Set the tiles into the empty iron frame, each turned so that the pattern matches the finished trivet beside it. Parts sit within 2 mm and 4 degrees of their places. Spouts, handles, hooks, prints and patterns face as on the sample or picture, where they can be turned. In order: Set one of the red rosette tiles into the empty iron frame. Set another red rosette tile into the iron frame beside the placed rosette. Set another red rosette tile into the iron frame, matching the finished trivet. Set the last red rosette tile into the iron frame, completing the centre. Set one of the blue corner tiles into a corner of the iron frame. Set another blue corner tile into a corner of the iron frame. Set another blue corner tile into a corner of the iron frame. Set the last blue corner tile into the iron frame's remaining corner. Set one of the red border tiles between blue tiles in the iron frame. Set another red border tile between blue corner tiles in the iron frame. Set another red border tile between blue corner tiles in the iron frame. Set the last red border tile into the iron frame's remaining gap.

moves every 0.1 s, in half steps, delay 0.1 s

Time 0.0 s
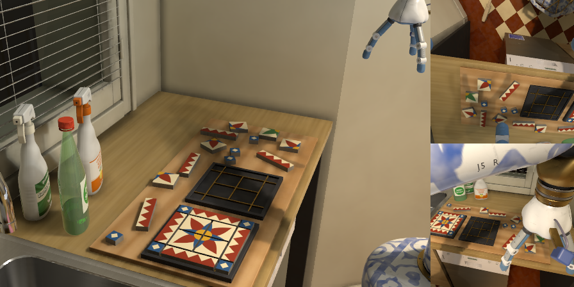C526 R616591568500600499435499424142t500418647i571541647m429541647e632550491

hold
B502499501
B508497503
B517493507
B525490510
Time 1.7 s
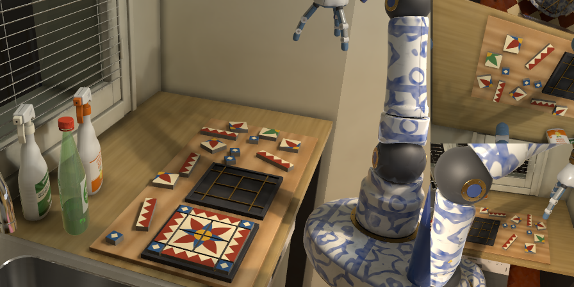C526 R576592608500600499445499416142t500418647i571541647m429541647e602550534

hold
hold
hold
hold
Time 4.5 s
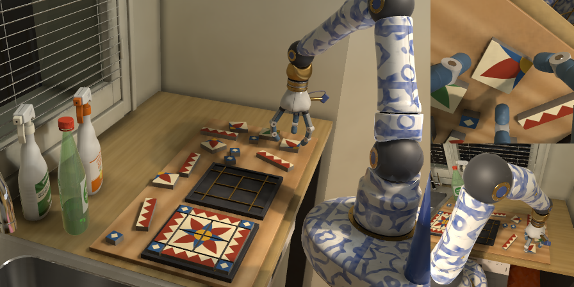C526 R559664598500600499471499404072t500456647i538522647m462522647e597554543

hold
hold
R501510502
R501520502
R501524502
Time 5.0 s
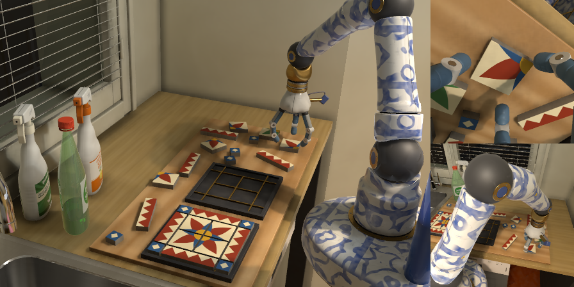C526 R559665598500600499471499404072t500456647i538522647m462522647e597555544

R500520500t500503500i497499500m503499500
R500514500t500505500i495498500m505497500
R500508500t500505500
Rt500505500i495497500m505497500
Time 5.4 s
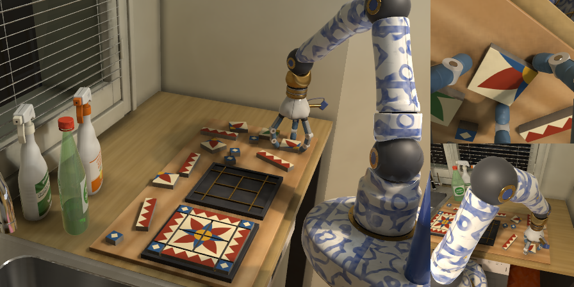C526 R559670598500600499471499404068t500458647i537521647m463521647e597556546

Rt500506500i499499500m501500500
Rt500506500
Rt500506500
Rt500502499i495498499m505497499
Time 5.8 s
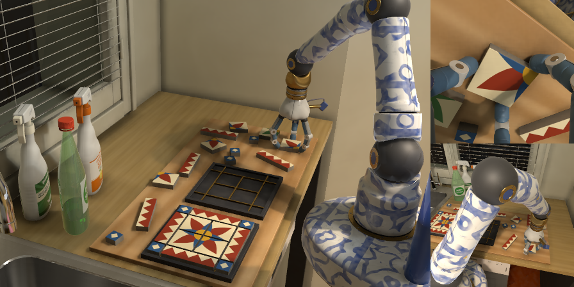C526 R559670598500600499471499404061t500465647i535520647m465520647e597556547

Rt500504498i490495497m510494497
Rt500504498i488494497m512493497
Rm511495497
Rt500505499i490496498
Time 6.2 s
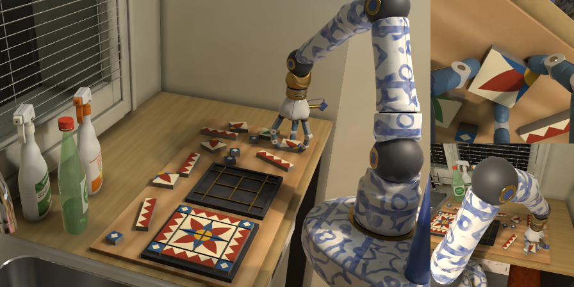C526 R559670598500600499471499404057t500466646i534518646m466518646e597556547

hold
Ri490497498
R500498500m511497498
R500488500
R499476498
R493466491
R483460478
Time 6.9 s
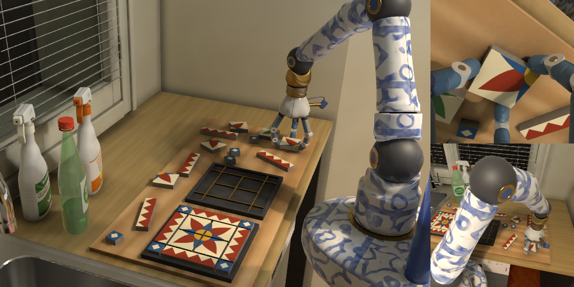C526 R559668598500600499471499404057t500467646i534518647m466519647e597555545

R464456457503500500500
R445460437504502502500
R427476418504502502500
R417492405504502502500
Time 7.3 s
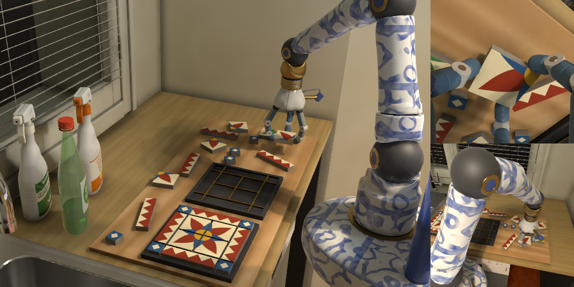C526 R552659589499600501471501404057t500467646i534519647m466519647e596551536

R412498399504502502500
R411500397502502503500i489498498
R412502399504502505500
R413506400504502505500
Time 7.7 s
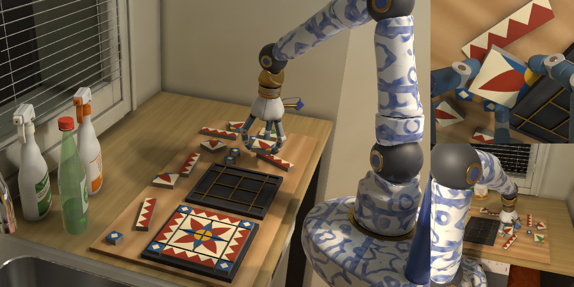C526 R532658566498600505469504405057t500467646i533519647m466519647e590549527

R421512410502504503500
R431516422502502503500e464512513
R450518443
R467518462
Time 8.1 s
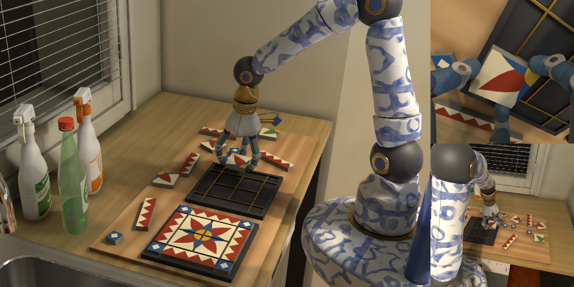C526 R518661549497600508467507406057t500467646i533519647m466519647e584551527

R485512481
R495502494500502500500
R500498500t500503499m511498498
hold
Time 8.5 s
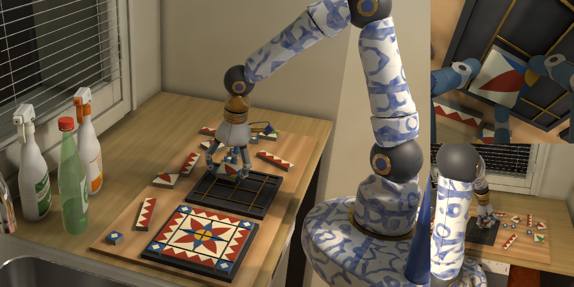C526 R513663544497600509466507406057t500467646i533519647m466519647e580552528

hold
hold
R501506502498498501500
R501514504
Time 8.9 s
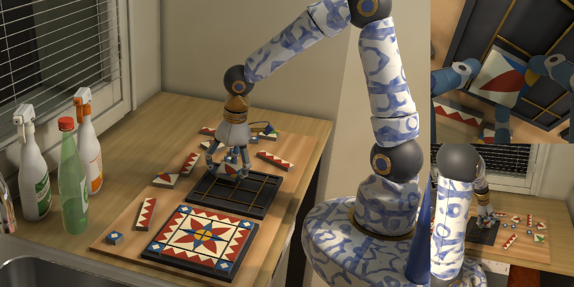C526 R513663544496600508467507406058t500467646i533520647m466520647e580552529

R501518504
R500516500
R502510496497500500500
R502506496496500498500
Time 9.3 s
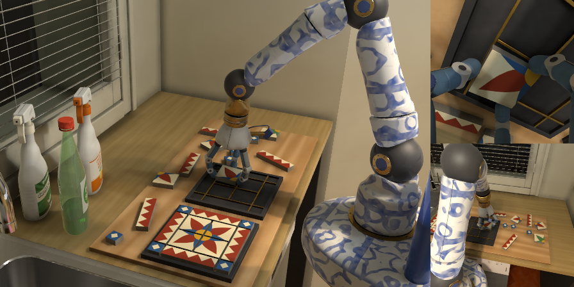C526 R513667545496600507467506406058t500467646i533520647m466520647e579553531

R500504500489500496500
R500506503485500494500
R500504503489500496500m512497497
hold
